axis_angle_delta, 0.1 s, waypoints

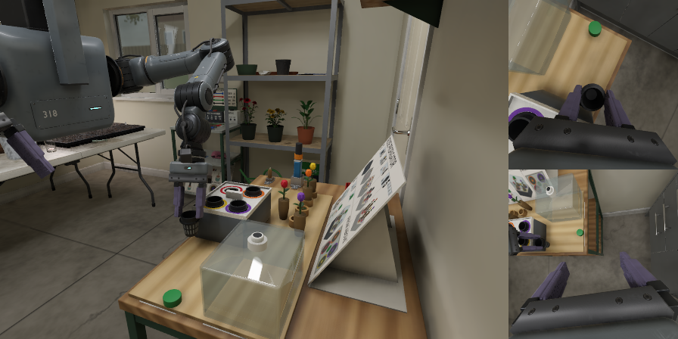R 382 -334 286, 44 21 -87, 16 -98 -15, 94. L 467 -37 116, 10 -36 -93, -97 -26 0, 42. Base. Camera 850 -554 436, -36 88 -32, 93 38 0

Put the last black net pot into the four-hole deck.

right position: 0.0 0.0 0.0
left position: 0.1 1.4 6.2; rotation: 0.36 0.92 -0.17 0.3; gripper: 3.4
base: 0.0 0.0 0.0
